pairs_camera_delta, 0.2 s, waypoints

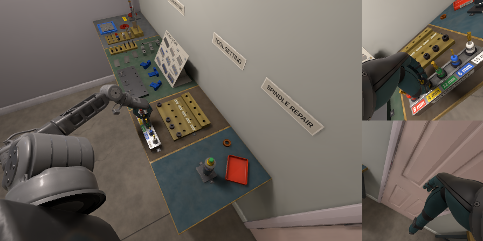R 345 453 53, 0 56 83, 89 -37 25, 96, tips 15 -12 123, 21 106 124, 4 106 125, -13 107 122. L -198 -24 881, -1 56 83, -95 25 -18, 17, tips 16 -30 124, 24 -62 125, 7 -63 125, -10 -41 57. Base. Head 63 56. Camera 782, 0 -56 -83

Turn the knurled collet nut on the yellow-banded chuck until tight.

R: position x=+0 y=+0 z=-1 rotation rx=-0.1 ry=+0.0 rz=+0.0 | L: position x=+0 y=+0 z=+0 rotation rx=+0.0 ry=+16.0 rz=+23.6 grip=-15 thumb thumb_x=+3 thumb_y=-33 thumb_z=-15 index index_x=-3 index_y=+17 index_z=-7 middle middle_x=-1 middle_y=+17 middle_z=-8 ring ring_x=+0 ring_y=+0 ring_z=+0 | base forward=+0 left=+0 turn_left=+0.0
